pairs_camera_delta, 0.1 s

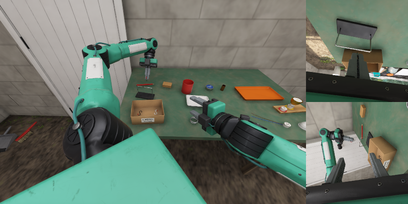R 164 15 479, -37 -37 85, 15 88 45, 56. L -39 -162 790, -11 98 17, 98 14 -16, 2. Camera 548, 0 -73 -68

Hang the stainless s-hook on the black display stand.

R: position x=-1 y=+0 z=+0 | L: position x=-6 y=+16 z=+20 rotation rx=+0.5 ry=+0.7 rz=+1.1 grip=-2
